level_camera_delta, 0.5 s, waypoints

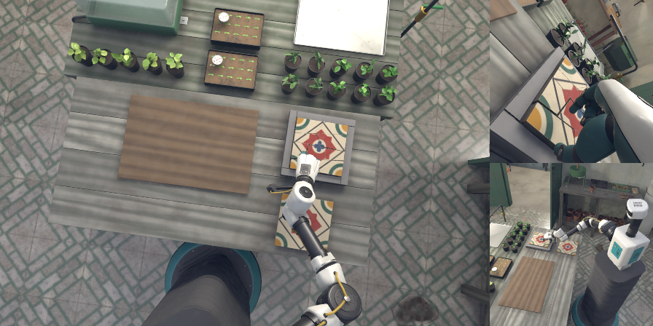R 225 1145 115, 28 95 11, 10 -14 99, 31, tips 15 15 124, 15 79 126, 6 44 74, -10 40 66, -21 39 59. Base. Camera 2042, 0 99 10, 100 0 0

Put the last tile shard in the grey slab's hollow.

R381472503490496561501t500500500i500500500m500500500r500500500l500500500 B500500500
